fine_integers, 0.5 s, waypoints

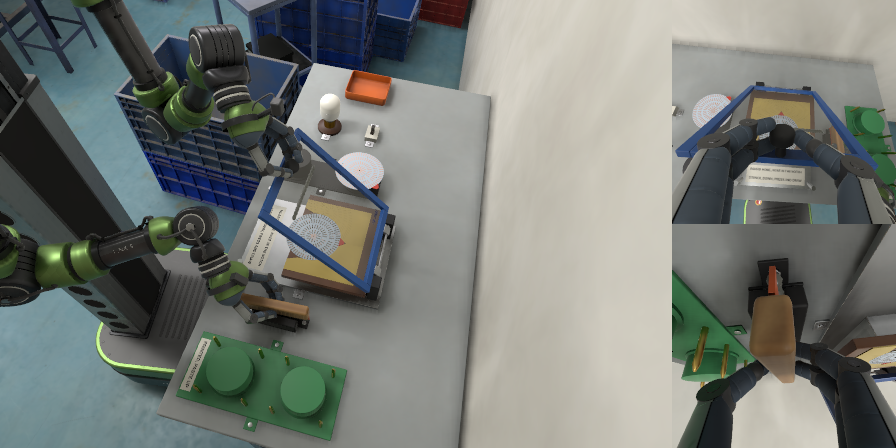R 463 -207 884, 70 -5 -72, 11 99 4, 16, tips 0 -17 145, 12 16 145, -12 16 145. L 483 -19 1126, 62 -10 -78, -15 -99 1, 17, tips 0 18 144, 12 -18 146, -12 -15 145. Base. Camera 611 -550 1761, -3 54 -84, 99 10 3
46258,-20653,88371,1565,23644,-47,1553,0,-1685,14527,1152,1593,14487,-1151,1564,14516,48341,-1889,112584,29061,-2146,10189,1678,0,1757,14423,1151,-1751,14628,-1152,-1510,14497,0,0,0

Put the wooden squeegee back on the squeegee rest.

46258,-20653,87171,1537,23677,-20,64,0,1135,13208,1152,-698,13390,-1152,-847,13343,61583,-3516,119584,30257,-2256,6874,202,0,297,13867,1152,-638,14217,-1152,-413,14135,-44,50,0
